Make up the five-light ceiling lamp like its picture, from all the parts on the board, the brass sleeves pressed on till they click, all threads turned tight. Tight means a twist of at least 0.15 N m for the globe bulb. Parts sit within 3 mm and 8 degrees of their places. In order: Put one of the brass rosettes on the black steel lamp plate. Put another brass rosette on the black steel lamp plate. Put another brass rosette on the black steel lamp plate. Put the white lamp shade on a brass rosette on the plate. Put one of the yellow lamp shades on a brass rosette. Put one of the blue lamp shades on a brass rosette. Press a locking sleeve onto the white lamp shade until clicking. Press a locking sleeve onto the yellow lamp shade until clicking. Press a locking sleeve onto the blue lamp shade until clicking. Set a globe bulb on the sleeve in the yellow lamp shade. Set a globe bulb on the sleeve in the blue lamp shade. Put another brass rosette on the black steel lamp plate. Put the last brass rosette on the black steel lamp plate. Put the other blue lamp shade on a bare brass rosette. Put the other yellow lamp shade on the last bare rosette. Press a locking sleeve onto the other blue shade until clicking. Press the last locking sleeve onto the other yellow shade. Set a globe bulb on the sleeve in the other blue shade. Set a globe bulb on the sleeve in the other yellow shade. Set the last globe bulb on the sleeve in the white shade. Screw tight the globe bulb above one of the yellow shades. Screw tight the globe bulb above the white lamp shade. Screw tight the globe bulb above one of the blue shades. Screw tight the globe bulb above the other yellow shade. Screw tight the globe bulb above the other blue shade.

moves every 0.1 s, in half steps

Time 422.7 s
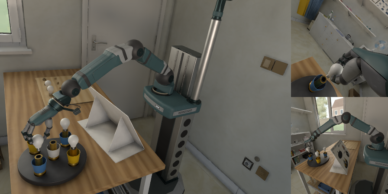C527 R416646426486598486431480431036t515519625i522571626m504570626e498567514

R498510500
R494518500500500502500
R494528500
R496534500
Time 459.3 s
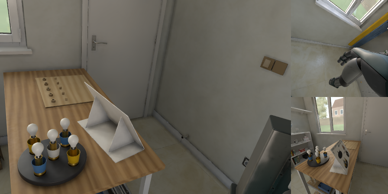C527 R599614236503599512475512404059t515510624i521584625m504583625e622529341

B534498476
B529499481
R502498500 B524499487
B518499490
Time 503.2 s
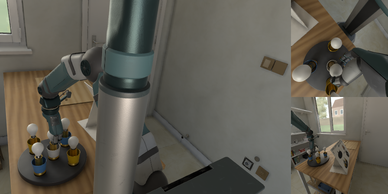C527 R422655449464580548548560436051t515514624i521580625m504580625e480548389

hold
R498502502
R500500500
hold
Rt500506500i500495500m500495500
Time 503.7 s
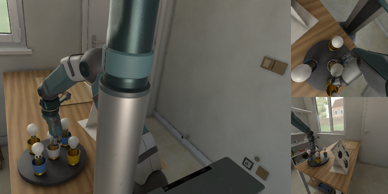C527 R422656449463580548548561436052t515513624i521580625m504581625e479549390

hold
Ri500495500m500495500
Rt500500501i500495500m500495500
Rt500499500i500495500m500495500
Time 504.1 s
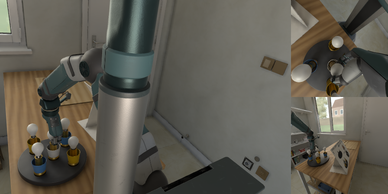C527 R422656449463580548548561436042t515517625i521574625m504574625e479549390

Ri499500500m500495500
Rt500504499i500499500m500501500
Rt501510499i500496499m500500499
Rt501514498i500491498m500498499
Rm500495499
R500500500500502500500t500513498i500490498m500494499
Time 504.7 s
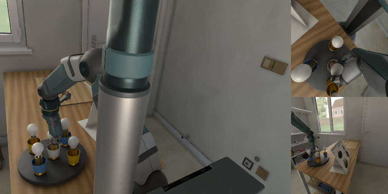C527 R422656449464580548548561436039t515519624i521573625m504573625e479549390

R500502500500512500500t500509499i500493499m500496499
R498506498500528500500
R494506498500556500500i499494499
R490504497500582500500t502511498
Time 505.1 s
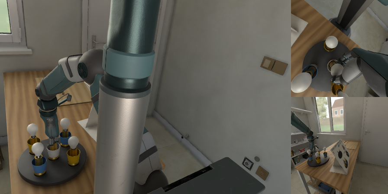C527 R422657449480580557527560425039t514518624i521572625m504572625e477550390

R488504497500600500500t502512498i499494499
R486504499500610500500t502513498i499493499
R486504503500612500500t502514498i499492499
R488504505500614500500
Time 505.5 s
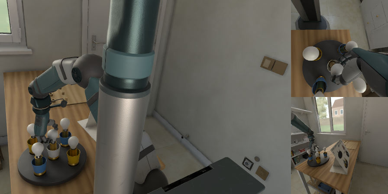C527 R421657449527580554465560428039t515519624i521572625m504572625e473555392

R490504507500614500500
R491504512500614500500
R493504514500614500500
R495504514502614500500
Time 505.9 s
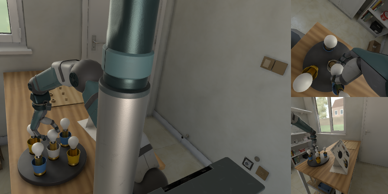C527 R420657449558580516423561478039t515519624i521572625m504572625e470560396

R499504514502612500500
R501504514502614500500
R505504514500616500500
R507504512500614500500
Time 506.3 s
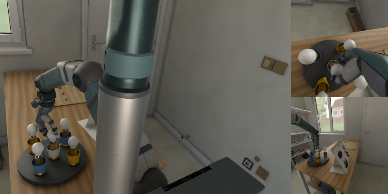C527 R420657450551580467433560543039t515519625i521572625m504572625e471562400

R509504512500614500500
R512504509500614500500
R514504507500614500500
R516504505500614500500
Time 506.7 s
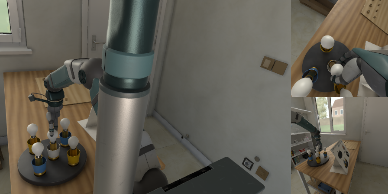C527 R420657451510580441487560579038t515519625i521572625m504572625e475560401

R516504501500614500500
R514504499498614500500
R514504495498612500500
R512504493498612500500
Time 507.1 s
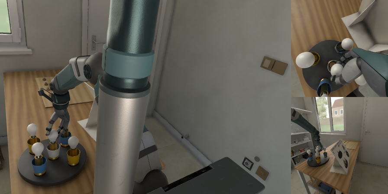C527 R421657451463580453549560563038t515519625i521572625m504572625e480554398

R511504491498614500500
R509504488498614500500
R507504486498614500500
R503504486498612500500
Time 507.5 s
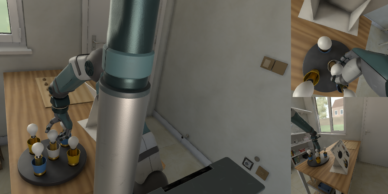C527 R422657451440580496579561506039t515519625i521572625m504572625e481550393

R501504486498606500500
R499504488498596500500
R496504492498570500500
R496504496500544500500
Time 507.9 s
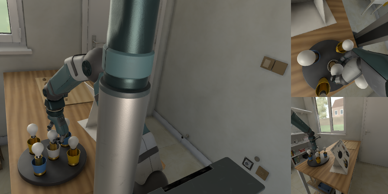C527 R422657450448580531569560459038t515519625i521572625m504572625e480549391

R498504498500522500500
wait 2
Rt501511498i500494499m500498500
Rt500504500i500498500m500499500
Rt500499500i500501500m500501500
Rt500497500i500503500m500503500
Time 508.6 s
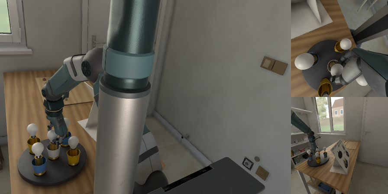C527 R422658450450580534566560455041t515517625i521573626m504573625e480549391

Rt500495500i500505500m500506500
Rt500495500i500508500m500507501
Rt500497500i500506500
Ri500503500
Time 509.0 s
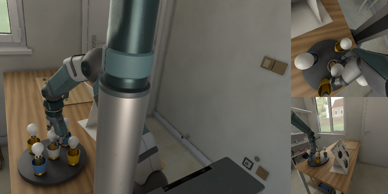C527 R422658450450580534566560455053t515512625i521580626m504580626e480549391

R500500500500498500500t501501500m500501500
R500498502500488500500
R502496502500470500500
R504494506500444500500
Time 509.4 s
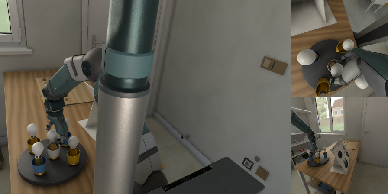C527 R422658450445580526572560466052t515513625i521580626m504580626e480549391

R503496510500420500500
R501498512500400500500
R497500512500392500500
R495500512500388500500
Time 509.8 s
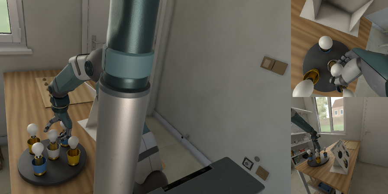C527 R422657451443580482576560524052t515513625i521580626m504580626e481550394

R493500510500388500500
R491500510500388500500
R492500508500388500500
R490500505500388500500
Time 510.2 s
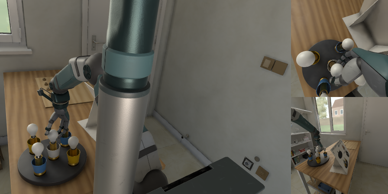C527 R421657451475580445534560572052t515513625i521580626m504580626e479555398

R488500501500386502500
R488502499500386500500
R488500497500386502500
R488500495500388500500
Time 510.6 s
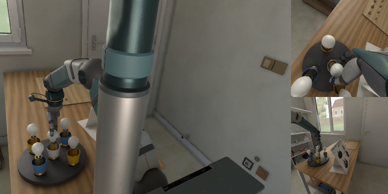C527 R420657451524580445468560573052t515513625i521580626m504580626e475560401

R490500491500388500500
R493500490500388500500
R495500490500388500500
R497500488500388500500
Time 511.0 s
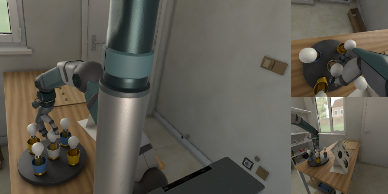C527 R420657450557580481424560525052t515513625i521580626m504580626e471562400

R499500488500388500500
R503498488500386500500
R505500488500388500500
R507500488500388500500
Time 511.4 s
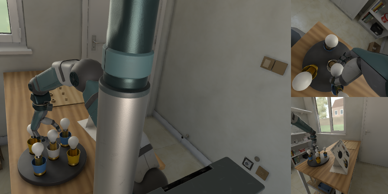C527 R420657449552580530430560461052t515513625i521580626m504580626e471560396

R509500490500388500500
R512500493500386500500
R512500495500386500500
R512498499500388500500
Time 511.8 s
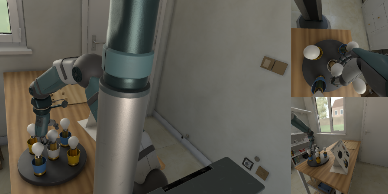C527 R421657449513580559483560422052t515513625i521580626m504580626e473554392

R512498501498390498500
R512500503498396498500
R510500505500406500500
R506500504500430500500
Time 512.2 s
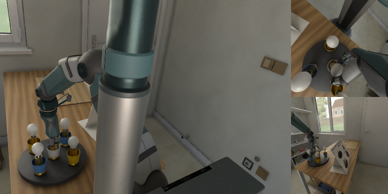C527 R422657450470580552539560430052t515513625i521580626m504580626e477550390

R504500502500458500500
R502500500500480500500
hold
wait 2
Rt500505500i500495500m500495500
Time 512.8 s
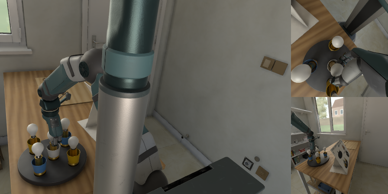C527 R422657449464580548548560436052t515513625i521580626m504580626e478550390

hold
Rt500505500i500495500m500495500
Rt500505500i500494500m500494500
Ri500494500m500494500
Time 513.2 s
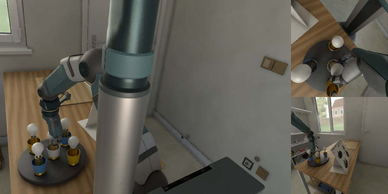C527 R422657449464580548548560436042t516518625i521575626m504574626e478550390

Rt500499500i500499500m500494500
Rt500505499i500497499m500499499
Rt500511498i499494499m500498499
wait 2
R500500500500506500500t500510499i500492499m501496499
